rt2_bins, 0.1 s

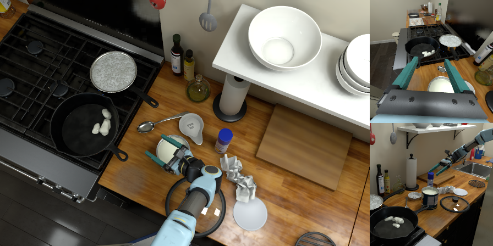R 606 -287 317, 77 48 -42, 49 -87 -8, 70. Camera 289 -280 1376, 32 -11 -94, -34 -94 0

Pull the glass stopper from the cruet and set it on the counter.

0 139 116 121 127 133 114 32
